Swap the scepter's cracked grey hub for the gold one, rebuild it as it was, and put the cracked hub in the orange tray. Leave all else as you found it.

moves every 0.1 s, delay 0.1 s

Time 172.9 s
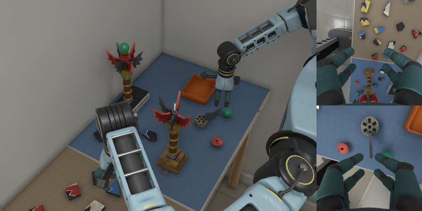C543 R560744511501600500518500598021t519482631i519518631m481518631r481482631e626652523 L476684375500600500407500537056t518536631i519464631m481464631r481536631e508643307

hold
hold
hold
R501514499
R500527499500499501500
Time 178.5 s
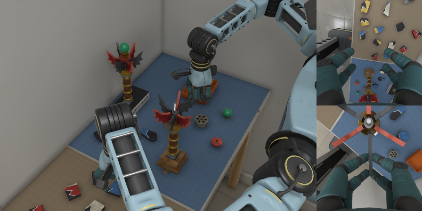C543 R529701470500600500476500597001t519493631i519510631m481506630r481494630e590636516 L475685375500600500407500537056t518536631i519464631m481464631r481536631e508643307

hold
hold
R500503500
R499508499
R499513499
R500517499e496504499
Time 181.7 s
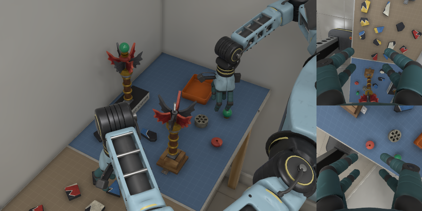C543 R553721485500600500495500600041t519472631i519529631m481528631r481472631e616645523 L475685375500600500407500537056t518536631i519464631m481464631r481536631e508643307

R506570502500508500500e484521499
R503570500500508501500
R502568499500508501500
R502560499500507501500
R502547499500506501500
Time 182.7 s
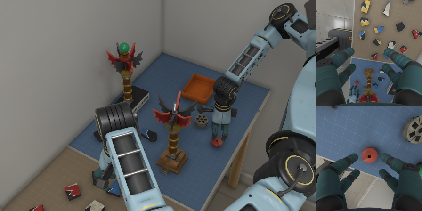C543 R555759486500600500510500599041t519472631i519529631m481528631r481472631e607660522 L475685375500600500407500537056t518536631i519464631m481464631r481536631e508643307

hold
R501509500
R501519500
R501525500
R501526500
R501524499
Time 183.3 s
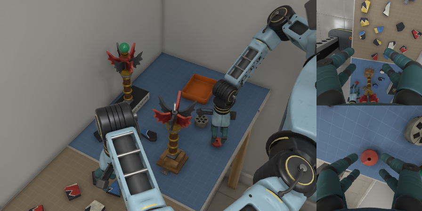C543 R555763486500600500510500599041t519472631i519529631m481528631r481472631e605662521 L475685375500600500407500537056t518536631i519464631m481464631r481536631e508643307

R501522499
R501515500
hold
hold
hold
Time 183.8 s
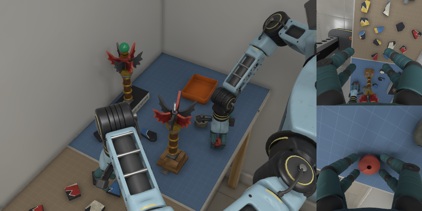C543 R555771486500600500510501599041t519472631i519529631m481528631r481472631e603666519 L475685375500600500407500537056t518536631i519464631m481464631r481536631e508643307

hold
Rt500505500i500495500m500495500r500505500
hold
Rt500505500i500495500m500495500r500505500
Rt500504500i500495500m500495500r500505500
Ri500494499m500495499r500505499
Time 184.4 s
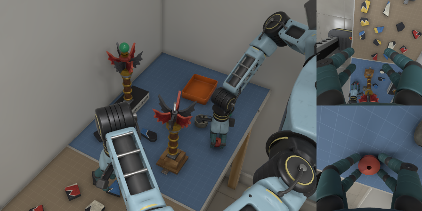C543 R555771486500600500510500599031t519477631i519524631m481524631r481477631e603666519 L475685375500600500407500537056t518536631i519464631m481464631r481536631e508643307

Rt500502500i500497500m500498500r500502500
R501497500t500502499i500495499m500496499r500505499
R501485500t500503499m500495499r500506499e502490503
R501470500i500495498
R501448500501501500500t500501500i500497499m500497499r500503499
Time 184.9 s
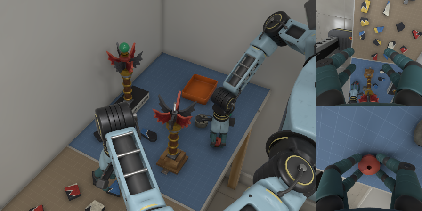C543 R555770486500600500510501599025t519479630i519521631m481521631r481479631e603666520 L475685375500600500407500537056t518536631i519464631m481464631r481536631e508643307

R501431499501502500500
R501418499500503500500
R501412499500503499500t500502499m500497499r500504499
R499410499500504499500i500497499e524466504 Le499501501
R496410497500504499500e515467501
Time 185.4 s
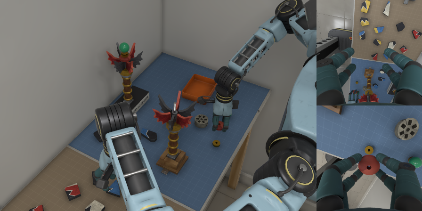C543 R555745486499600500513500599025t519479631i519520631m481520631r481479631e612654523 L475685375500600500407500537056t518536631i519464631m481464631r481536631e508643307

R488411493500504499500m500497499e502468499
R480413489500504499500e488469497
R471416484500504499500e473468494
R463421480500504499500e461466490
R452432474500504499500e447467484
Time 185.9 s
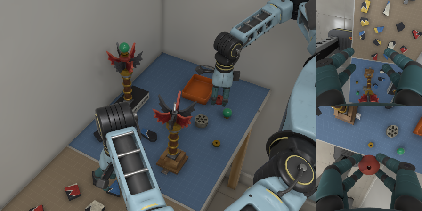C543 R549710483499600500519500598024t519480630i519520631m481520630r481480631e614642523 L475684375500600500407500537056t518536631i519464631m481464631r481536631e508643307

R442445467500504499500e436471477
R433463462499504500500e428478469
R430477459499504500500
R439489463499504501500
R452495470
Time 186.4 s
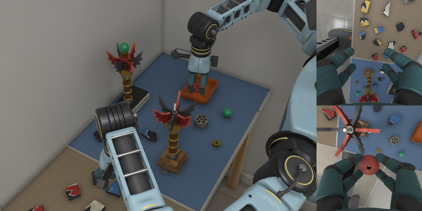C543 R526690472501600500524499597024t519480630i519520630m481520630r481480631e590631514 L475685375500600500407500537056t518536631i519464631m481464631r481536631e508643307

R471498481
Rt500501500
R496499497
hold
hold
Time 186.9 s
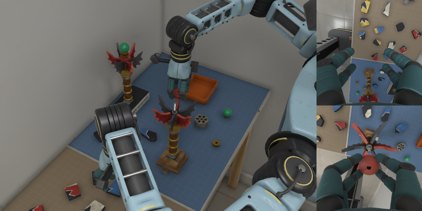C543 R514689464500600500527500596024t519480630i519520630m481520630r481480631e578631506 L475685375500600500407500537056t518536631i519464631m481464631r481536631e508643307

hold
R496510501
R493519503
R492525503
R494524503
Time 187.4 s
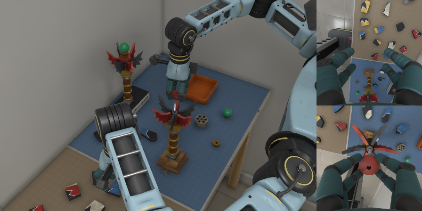C543 R512692465500600500527500596024t519480630i519520630m481520630r481480631e576633506 L475685375500600500407500537056t518536631i519464631m481464631r481536631e508643307

R497521501
R500518501
R501519501
R502521501
R502525501
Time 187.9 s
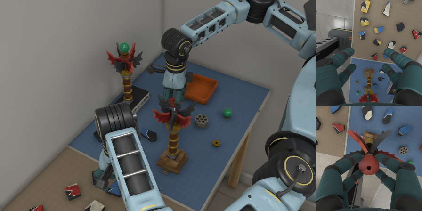C543 R510700465500600500527500596024t519480630i519520630m481520630r481480631e575636506 L475685375500600500407500537056t518536631i519464631m481464631r481536631e508643307

R502526500
R502520500
R501511500
hold
hold
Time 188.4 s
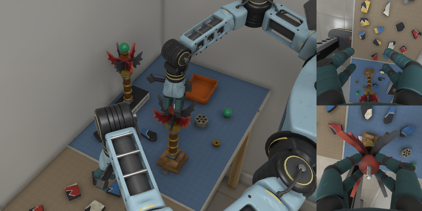C543 R510708465500600500527500596024t519480630i519519630m481520630r481480631e574640506 L475685375500600500407500537056t518536631i519464631m481464631r481536631e508643307

Rr500503499
hold
Ri500499500
Rm500499500r500501500
Rt500499500i500501500m500501500r500499500
Rt500496500i500503500m500503500r500496500
R502497500t500494500i500505500m500505500r500494500
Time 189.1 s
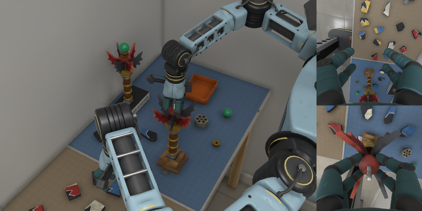C543 R510709465500600500527500596025t519479630i519520630m481521630r481480631e574640506 L475685375500600500407500537056t518536631i519464631m481464631r481536631e508643307

R502491500t500493500i500507500m500507500r500492500
R502482500
R502468501i500504500e502484498
R505459502500498500500t500499501m500502501
R526463512500489500500
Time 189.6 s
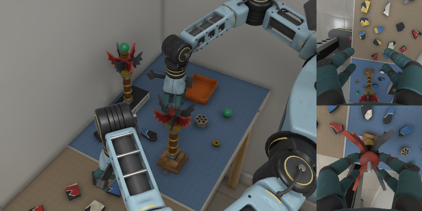C543 R511701465500600500526500596040t519471631i519528631m481528631r481472631e575636506 L475685375500600500407500537056t518536631i519464631m481464631r481536631e508643307

R550474523500478500500
R570485533500469500500
R578494538500464500500
R578511537500461499500
R572530533501459499500e570520524
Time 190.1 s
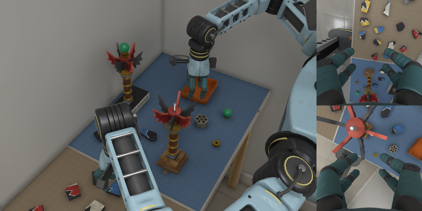C543 R531694475498600500494500600041t519471631i519528631m481529631r481471631e592634516 L475685375500600500407500537056t518536631i519464631m481464631r481536631e508643307

R560551526501459498500e558527517
R549566521500460499500e546529510
R537577515500461499500e530529506
R528583511500462499500
R519586506500462500500
